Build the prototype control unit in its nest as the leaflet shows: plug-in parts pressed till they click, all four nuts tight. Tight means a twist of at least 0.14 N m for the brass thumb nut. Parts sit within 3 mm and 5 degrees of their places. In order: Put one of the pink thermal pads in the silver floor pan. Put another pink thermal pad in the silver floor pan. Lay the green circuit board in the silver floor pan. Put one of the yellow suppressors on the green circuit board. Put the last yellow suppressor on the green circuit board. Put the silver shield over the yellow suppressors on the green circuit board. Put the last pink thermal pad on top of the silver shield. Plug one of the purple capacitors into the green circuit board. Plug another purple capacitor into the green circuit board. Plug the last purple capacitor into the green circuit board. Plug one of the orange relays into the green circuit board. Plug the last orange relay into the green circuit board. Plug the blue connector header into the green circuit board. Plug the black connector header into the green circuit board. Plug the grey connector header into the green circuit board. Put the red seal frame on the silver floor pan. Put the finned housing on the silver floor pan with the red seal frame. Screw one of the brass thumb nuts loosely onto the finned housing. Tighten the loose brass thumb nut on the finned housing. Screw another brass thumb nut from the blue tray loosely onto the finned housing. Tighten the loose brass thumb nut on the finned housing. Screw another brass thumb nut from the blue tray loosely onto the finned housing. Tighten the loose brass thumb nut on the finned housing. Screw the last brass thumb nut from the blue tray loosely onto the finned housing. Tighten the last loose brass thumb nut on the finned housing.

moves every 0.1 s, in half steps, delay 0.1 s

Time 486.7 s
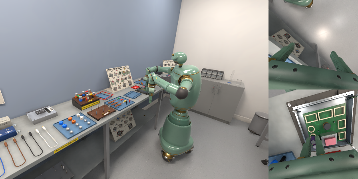C521 R555645653500600500438500421014e594595714 L548628516500600500492500400110e595584463

R500516500
R502512500
R502510500
hold
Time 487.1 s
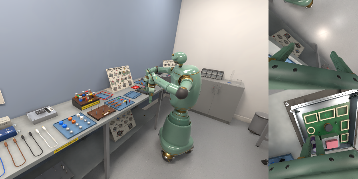C521 R555648653500600500438500421014e594596714 L548628516500600500492500400110e595584463

R500506500
R502502500
R502498500
R502494500
hold
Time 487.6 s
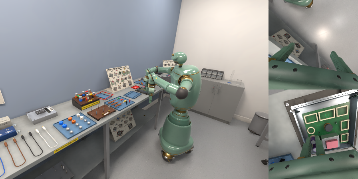C521 R555647653500600500438500421014e594596714 L548628516500600500492500400110e595584463

R500494500500500500500
hold
hold
R502500500
R502502500500500500515
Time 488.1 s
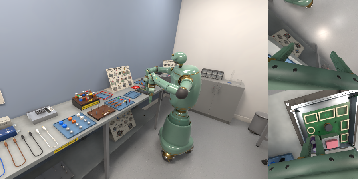C521 R555647653500600501438501421014e594595713 L548628516500600500492500400110e595584463

R502502500500500500507
hold
hold
R500496500
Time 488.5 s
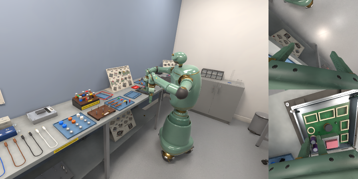C521 R555647653500600501438501421021e594595713 L548628516500600500492500400110e595584463

R500482500
R500466502
R503448504
R502438512500500500505
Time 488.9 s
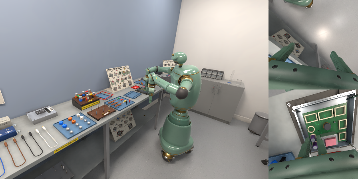C521 R555642653500600501438500421021e593591714 L548628516500600500492500400110e595584463

R501454538
R502476569500500500497
R502492599
R502498620500498500500
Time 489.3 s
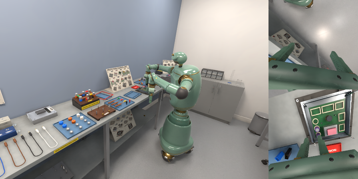C521 R555634664500600500438500421023e603587720 L548628516500600500492500400110e595584463

R503500630
R502500632
R502500632502498500500
R502500632
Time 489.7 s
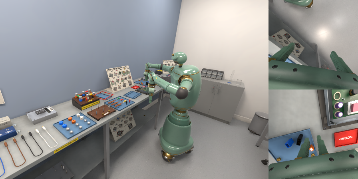C521 R556634691500600500439500421023e620587728 L548628516500600500492500400110e595584463

R502500634
R502498634500500500500
R502500632500498500500
R502500632
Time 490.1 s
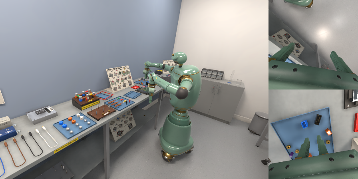C521 R557634720500600499440499420023e628586729 L548628516500600500492500400110e595584463

R502500632
R501500626
R499508608502498500500
R499518586
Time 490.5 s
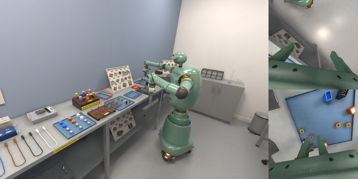C521 R557634747500600499441499420023e626587729 L548628516500600500492500400110e595584463

R499532551
R498544523
R499546506
R498538500
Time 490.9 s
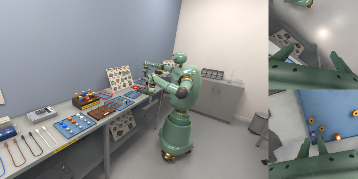C521 R557642757501600499441500419023e623590728 L548628516500600500492500400110e595584463

R500524500
R500512500
hold
hold
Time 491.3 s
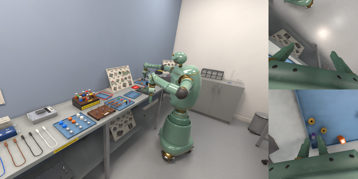C521 R557647757501600500441500419023e623591728 L548628516500600500492500400110e595584463

hold
hold
R502508498
R502516498502500502500
R502522500
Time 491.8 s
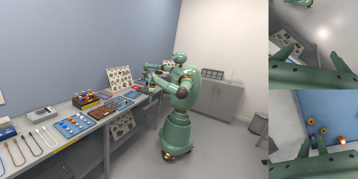C521 R557648757500600500441500419023e624591728 L548628516500600500492500400110e595584463

R500522500
R500516498
R500508498
R502502500
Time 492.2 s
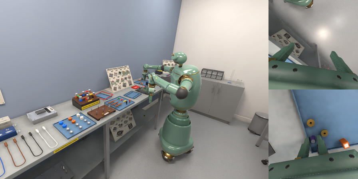C521 R557652756500600501441501419023e624592728 L548628516500600500492500400110e595584463

hold
hold
R500500500500500500477
hold
hold
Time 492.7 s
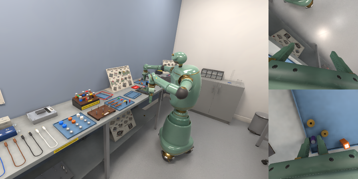C521 R557652756500600501441501419014e624592728 L548628516500600500492500400110e595584463

hold
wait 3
R502480500
R502458500
R501430496
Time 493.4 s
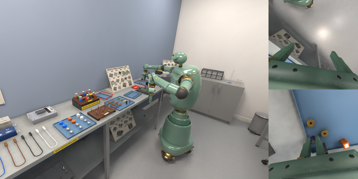C521 R557650756500600501441501419014e624591728 L548628516500600500492500400110e595584463

R502414487
R503428463500496500500
R504456434500494498500
R505482404500490498500
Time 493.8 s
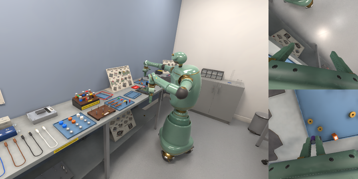C521 R558635751499600501443501418014e627587729 L548628516500600500492500400110e595584463

R504494379498488498500
R507500369498488498500
R506500367498488500500
R508500366496488501500
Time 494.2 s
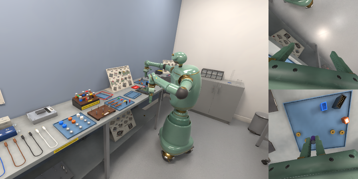C521 R558633726500600502450502414014e630587730 L548628516500600500492500400110e595584463

R508500364496486499500
R506500365498486498500
R506500365498486498500
R508500364498488498500e438504483
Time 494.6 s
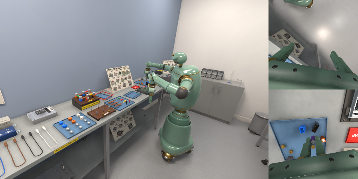C521 R559633698499600501458501409014e622588728 L548628516500600500492500400110e595584463

R508500364498488500500e426502475
R506500365498486500500
R507502369498486498500
R506502379498488498500
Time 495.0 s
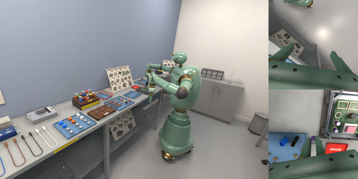C521 R560633669499600501467500406014e605589721 L548628516500600500492500400110e595584463

R507506393498490500500
R504518424498494500500
R504530457498496500500
R503532481
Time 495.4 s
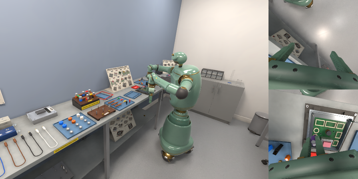C521 R560636650500600500472500404014e593591713 L548628516500600500492500400110e595584463

R501528494
R500520500
R500510500
hold
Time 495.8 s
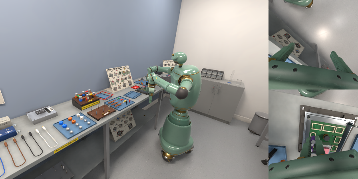C521 R560642649499600500473499404014e593594713 L548628516500600500492500400110e595584463

R502500500
hold
hold
R500502500
R500506500
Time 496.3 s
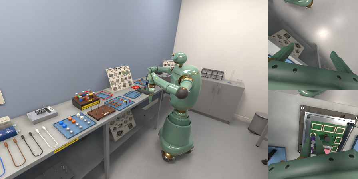C521 R560642649499600500473499404014e593594713 L548628516500600500492500400110e595584463

R502512502502500500500
R502516502
R502520500
R500520500
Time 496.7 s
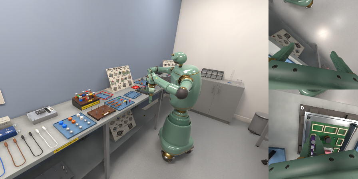C521 R561646649500600501473500404014e593596713 L548628516500600500492500400110e595584463

R500518500
R502514500
R502512500
hold
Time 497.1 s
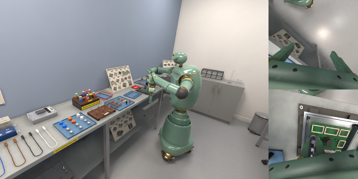C521 R561647649499600501473500404014e593597713 L548628516500600500492500400110e595584463

R502510500
R502506500
R502502500
R502498500
R502496500
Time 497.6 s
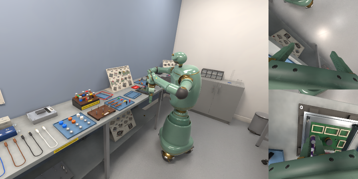C521 R561647649500600500473500404014e593597713 L548628516500600500492500400110e595584463

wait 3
R500500500
R500502500500500500514
R502500500500500500507
hold
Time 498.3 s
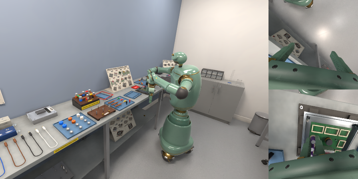C521 R561647649500600501473500404028e593597713 L548628516500600500492500400110e595584463

hold
R500498502
R500484502
R500468500
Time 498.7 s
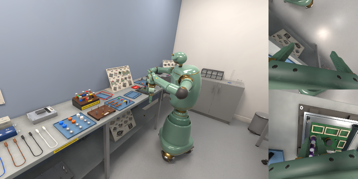C521 R561647649500600501473501404021e593596713 L548628516500600500492500400110e595584463

R500448502500498500500e496474503
R500440510500494500511
R494454532500486500500
R486474557500474500500
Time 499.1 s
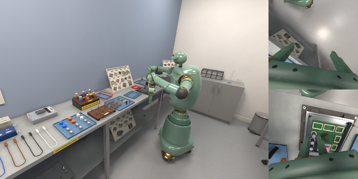C521 R560636651499600500476500403032e594590715 L548628516500600500492500400110e595584463

R477490587500460500500
R471498609500450500500
R469500620502446500500
R468500624502444500500
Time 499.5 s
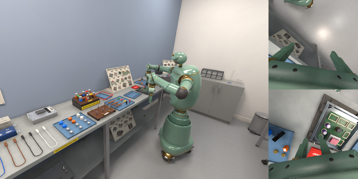C521 R555634670500600499507499400032e606592722 L548628516500600500492500400110e595584463

R468500624502444500500
R468500626502444502500
R468500624502444502500e520514507
R468500624502444502500
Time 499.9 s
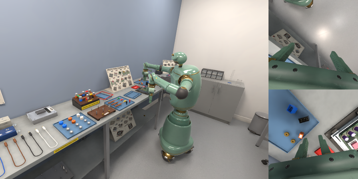C521 R548634697500600499547499412032e614594725 L548628516500600500492500400110e595584463

R467500622502444502500
R467498622502444502500
R467498620502444502500
R467500618504446501500
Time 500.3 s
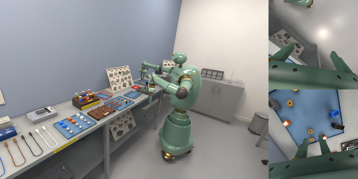C521 R542634724500600499579499438032e611596723 L548628516500600500492500400110e595584463

R473510596504456501500
R480522571504468501500
R489536541504480501500
R495546517
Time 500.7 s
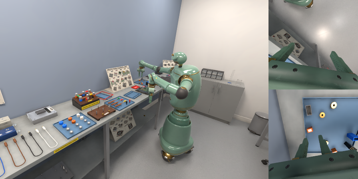C521 R537637742501600499593499464032e603598719 L548628516500600500492500400110e595584463

R497544505502498502500
R498534500
R500520498
R500510498
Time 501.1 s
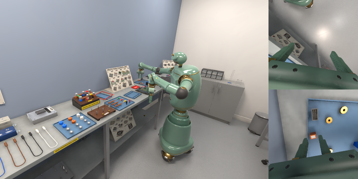C521 R537646744500600500594500466032e604602719 L548628516500600500492500400110e595584463

R500504500
hold
hold
hold
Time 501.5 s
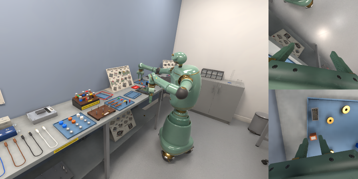C521 R536647744500600501594500466032e604602719 L548628516500600500492500400110e595584463

R502506500
R502516500500502500500
R502522500
R500520500500502500500
R500514500
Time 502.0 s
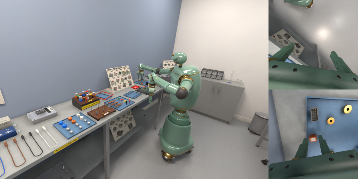C521 R537650744500600501594500465032e604604718 L548628516500600500492500400110e595584463

R502508500
hold
hold
R500498500
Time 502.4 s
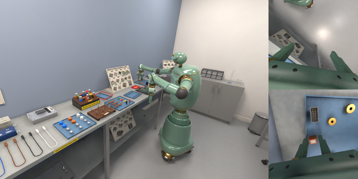C521 R537652744500600501594500465032e604604718 L548628516500600500492500400110e595584463

R500498500500500500468
hold
hold
hold
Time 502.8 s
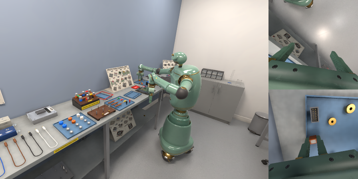C521 R537652744500600500594500465021e604604718 L548628516500600500492500400110e595584463

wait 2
R502482500
R502460500
R501430496
R502414487500502500500
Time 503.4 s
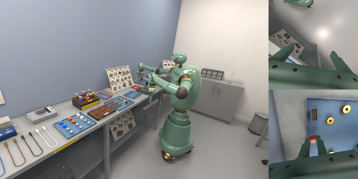C521 R537644743500600501594500465021e604601719 L548628516500600500492500400110e595584463

R501428463500504500500
R502458435500506498500
R503482404500506498500
R503494382498508498500
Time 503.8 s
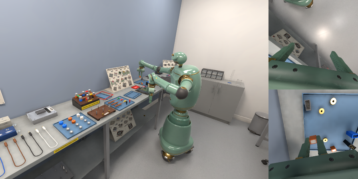C521 R537633730500600502592501461021e606597721 L548628516500600500492500400110e595584463

R503500371498510498500
R504500367498512498500
R504500367498512498500
R504500365498510498500
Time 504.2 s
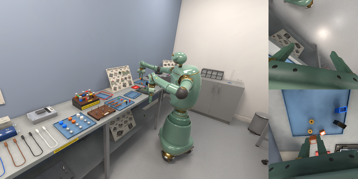C521 R537633703500600502589501454021e604597720 L548628516500600500492500400110e595584463

R502500367498510498500
R502500365498512498500e451502466
R504500365498512500500e446500461
R504500365498510500500e441498454
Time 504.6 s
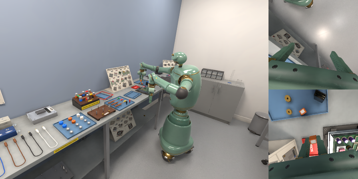C521 R537633674501600502585500447021e594596714 L548628516500600500492500400110e595584463

R503500369498510498500e440494448
R503500369498510498500e438492438
R503500382498510500500e444494439
R504506400500508500500e453500444
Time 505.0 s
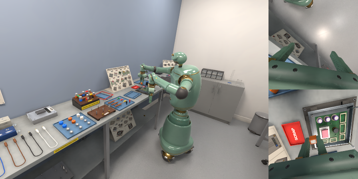C521 R537634648501600501580500440021e581594701 L548628516500600500492500400110e595584463

R502520433
R501530463498502500500
R501534486
R501530496
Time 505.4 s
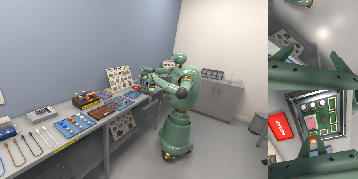C521 R537639638502600501579499439021e577598695 L548628516500600500492500400110e595584463

R500520500
R500510502
hold
hold
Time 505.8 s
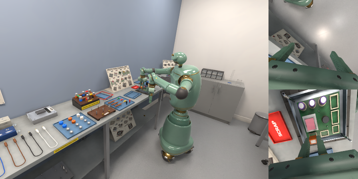C521 R537642638501600501579499439021e577600695 L548628516500600500492500400110e595584463

hold
R502502500
R500506500
R500512500500502500500
R500516498
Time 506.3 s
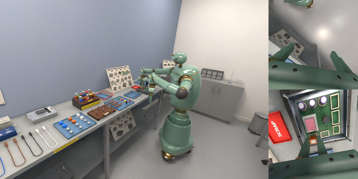C521 R537644638502600501579499438021e578601695 L548628516500600500492500400110e595584463

R500518500
R500518500
R500518502
R500522500
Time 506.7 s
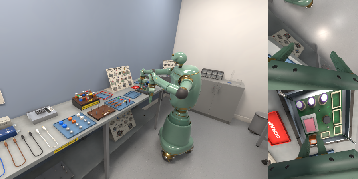C521 R537646638501600500578500438021e578603695 L548628516500600500492500400110e595584463

hold
R500514500
R500512500
R500508500
R500504500
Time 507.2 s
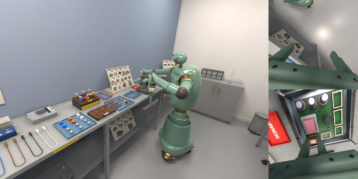C521 R537647638501600501578500438021e578603695 L548628516500600500492500400110e595584463

R500500500
R500498500
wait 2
R502500500
R502502500500500500514
